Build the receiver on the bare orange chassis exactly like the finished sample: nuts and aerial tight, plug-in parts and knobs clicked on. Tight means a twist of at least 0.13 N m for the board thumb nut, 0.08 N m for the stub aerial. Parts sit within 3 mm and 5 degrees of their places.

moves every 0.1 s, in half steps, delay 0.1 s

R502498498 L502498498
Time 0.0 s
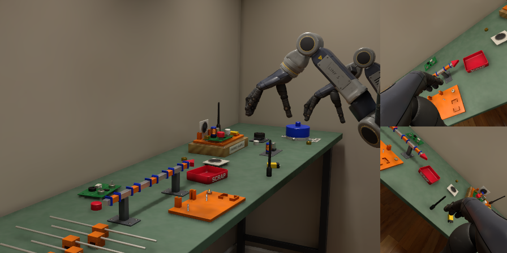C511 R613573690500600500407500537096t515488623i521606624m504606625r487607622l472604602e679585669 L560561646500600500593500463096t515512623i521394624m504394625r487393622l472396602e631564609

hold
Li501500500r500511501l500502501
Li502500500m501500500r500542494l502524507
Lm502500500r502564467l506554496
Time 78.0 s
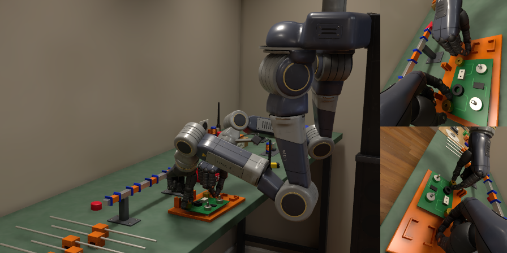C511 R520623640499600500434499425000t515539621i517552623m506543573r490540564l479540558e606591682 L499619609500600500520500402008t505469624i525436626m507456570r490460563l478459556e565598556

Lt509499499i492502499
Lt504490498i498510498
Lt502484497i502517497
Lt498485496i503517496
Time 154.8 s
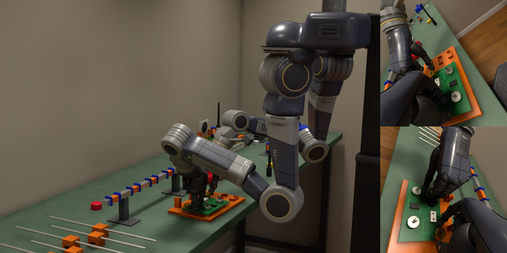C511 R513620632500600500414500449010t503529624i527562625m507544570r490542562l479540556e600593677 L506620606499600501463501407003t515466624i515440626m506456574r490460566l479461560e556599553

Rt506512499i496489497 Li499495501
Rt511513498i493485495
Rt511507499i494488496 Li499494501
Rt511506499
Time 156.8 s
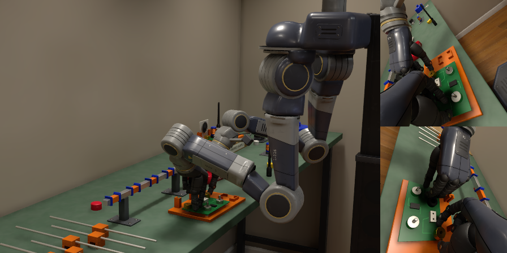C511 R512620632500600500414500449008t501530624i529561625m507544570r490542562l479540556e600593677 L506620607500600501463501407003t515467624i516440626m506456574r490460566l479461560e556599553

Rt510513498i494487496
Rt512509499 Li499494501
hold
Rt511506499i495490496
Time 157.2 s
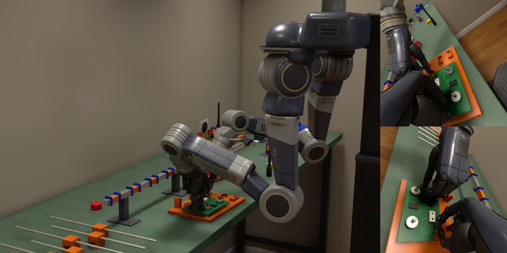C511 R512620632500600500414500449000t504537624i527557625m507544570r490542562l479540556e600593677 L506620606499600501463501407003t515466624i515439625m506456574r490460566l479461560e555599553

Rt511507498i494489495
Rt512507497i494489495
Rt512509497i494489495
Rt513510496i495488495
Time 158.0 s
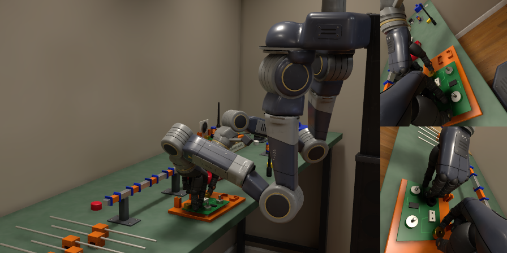C511 R512620632500600500414500449007t513531624i516560625m507544570r490542562l479540556e600593677 L506620607499600501463501407004t515467624i516441625m506456574r490460566l479461560e556599553

Rt503495500i499505500 Li499493502
Rt500496500i501504500
Rt493498500i506502500 Lt500505502
Rt488502500i512497500 Lt500504501i499493501
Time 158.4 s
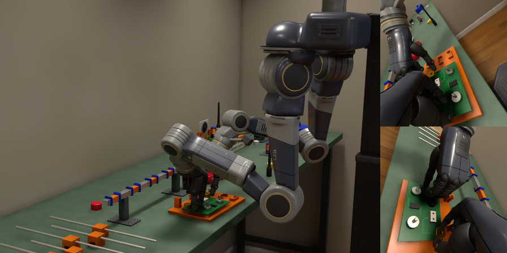C511 R513620631500600500414500449014t515526624i516565625m507544570r490542562l479540556e600593677 L506620607500600502463501407006t515470624i516441626m506456574r490460566l479461560e556599553

Rt486506500i514494500 Lt500503501
Rt491508500i509492500 Li499493501
Rt499510499i501491498
Rt507513499i495487497 Lt501503501
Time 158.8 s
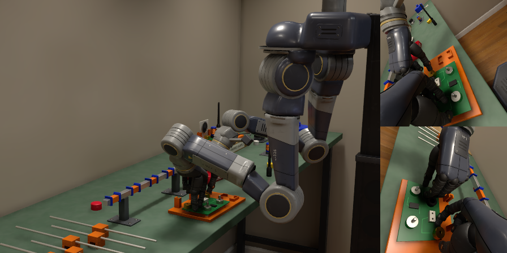C511 R512620632500600500414500449006t501531624i529560626m507544570r490542562l479540556e600593677 L506620606500600501463501407006t514468624i515439625m506456574r490460566l479461560e556599553

Rt511514498i493485495 Lt501502501
Rt511507499i494489496
Lt501502501
Rt512506498i495490495 Lt501502501
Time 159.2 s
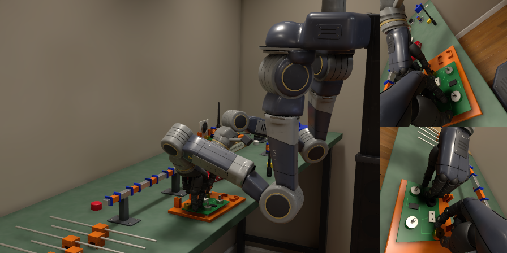C511 R512620632500600500414500449000t504537624i527557625m507544570r490542562l479540556e600593677 L506620606499600501463501407005t515468624i515439625m506456574r490460566l479461560e555599553

Rt512507498i494489495 Lt501501501
Rt512508497i494489495 Li499495501
Rt512509497i494488495
Rt513511496i496488495
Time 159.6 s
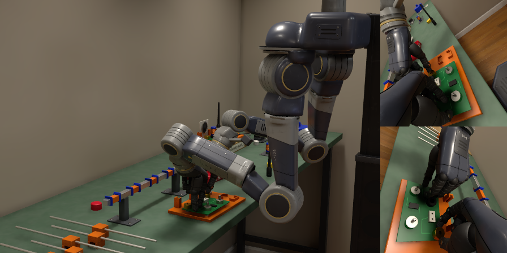C511 R512620632500600500414500449003t507534624i521559625m507544570r490542562l479540556e600593677 L506620606499600501463500407005t514467625i515438626m506456574r490460566l479461560e555599553

Lt502501501
Rt511513496 Li500496502
Rt505497500i498502500
Rt504494500i498505500 Lt502501500i500497501
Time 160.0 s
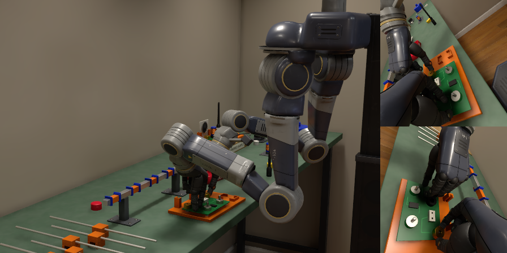C511 R512620632500600500414500449006t513531624i516561625m507544570r490542562l479540556e600593677 L506620606499600500463500407005t515467625i516439626m506456574r490460566l479461560e555599553

Ri499505500 Li499496501
Rt497497500i504503500
Rt490501500i510499500 Lt502499500
Rt485505500i513495500
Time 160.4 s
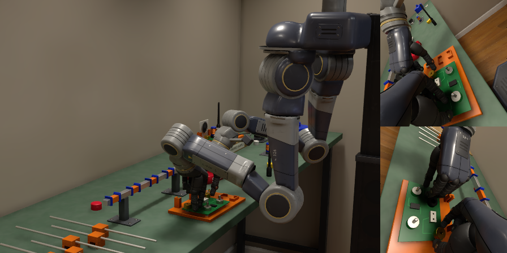C511 R513620631500600500414500449014t514526624i517565625m507544570r490542562l479540556e600593677 L506620606499600501463501407005t515468625i515440626m506456574r490460566l479461560e555599553

Rt487507500i512493500
Rt495509500i504492499
Rt505512499i497489497 Lt502498500
Rt511514498i493486495 Li499496500
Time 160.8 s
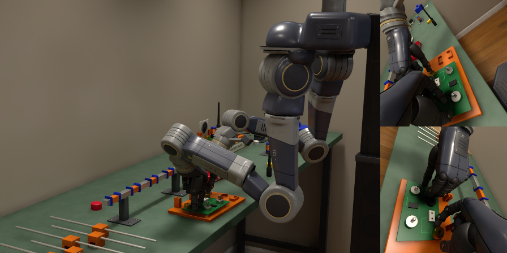C511 R512620632500600500414500449003t501533624i529559625m507544570r490542562l479540556e600593677 L506620606500600501463501407005t515468625i515440626m506456574r490460566l479461560e555599553

Rt512508499i494488496
hold
Rt512506499i495490496 Lt503498500
Rt512507498i494489495 Li500498501
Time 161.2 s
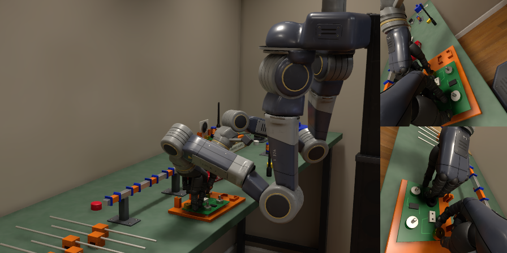C511 R512620632500600500414500449000t504537624i527557625m507544570r490542562l479540556e600593677 L506620606499600501463500407005t515467625i515438625m506456574r490460566l479461560e555599553

Rt513508497i494489495 Li500499501
Ri495489495
Rt513510496i496488495
Ri496487495 L502524498t503498499
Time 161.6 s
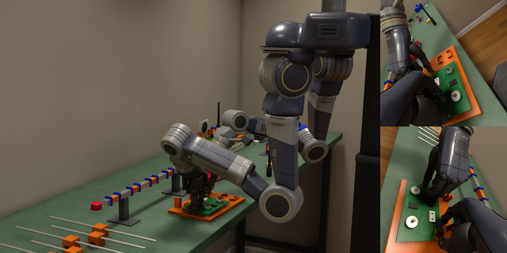C511 R512620632500600500414500449004t508533624i521560625m507544570r490542562l479540556e600593677 L506620606499600501463500407005t515467625i516439626m506456574r490460566l479461560e555599553

Rt511512496 Li500499500
Rt506498500i498501500 Lt503497499
Rt504496500i499504500 Li499499501
Rt503495500i499506500 L501524496i499499501
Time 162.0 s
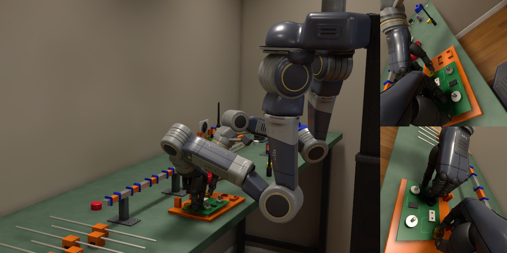C511 R512620632500600500414500449008t514530624i516561625m507544570r490542562l479540556e600593677 L506620606500600501463501407004t516467624i516439625m506456574r490460566l479461560e555599553

Rt499496500i501504500 Lt501498500
Rt492499500i507501500 L499526496
Rt487503500i513496500
Rt486507500i514493500 Lt499499500
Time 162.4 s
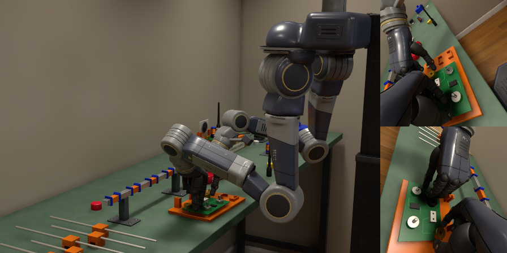C511 R513620631500600500414500449014t511526624i519565625m507544570r490542562l479540556e600593677 L506620607500600502463501407002t517466624i516440625m506456574r490460566l479461560e555599553

Rt492508500i508492500
Rt501511499i500490498 Lt498500501i499497501
Rt509513498i494487496
Rt511513498i493485495
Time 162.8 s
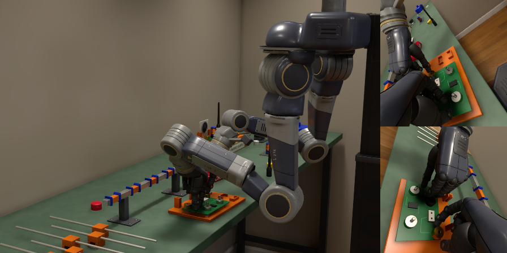C511 R512620632500600500414500449001t503536624i529558625m507544570r490542562l479540556e600593677 L506620607500600501463501407002t517465624i516440625m506456574r490460566l479461560e555599553

Rt510506499i494489496
Rt511506499 Lt497502500
Rt512506499i494490495 Lt497503500
Rt513507498i494489495
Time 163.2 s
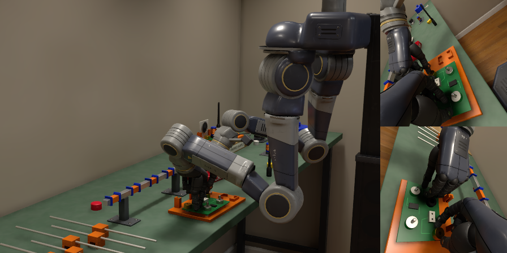C511 R512620632500600500414500449000t504537623i526557625m507544570r490542562l479540556e600593677 L506620606500600501463501407002t517465624i515440625m506456574r490460566l479461560e555599553

Ri494489495 Lt496503500
Rt513509497i494488495
Lt496503501
Rt512512496i497487495
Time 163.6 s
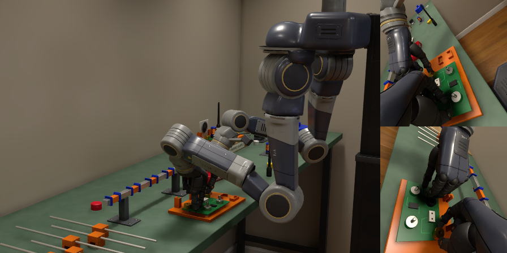C511 R512620632500600500414500449004t509533624i519560625m507544570r490542562l479540556e600593677 L506620607500600501463501407002t516466624i516441625m506456574r490460566l479461560e555599553

Lt497503501
Rt505509497i500490497 Li499496501
Rt504500499i500499499 Lt498504501
Rt504494500i500505500
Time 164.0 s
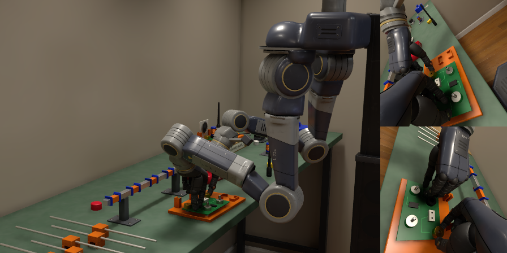C511 R512620632500600500414500449006t513531624i515561625m507544570r490542562l479540556e600593678 L506620607500600501463501407002t514466624i516440625m506456574r490460566l479461560e555599553

Rt504494500
Rt502496500 Lt500505501
hold
Rt499499500i500501500 Lt501505501i499496501
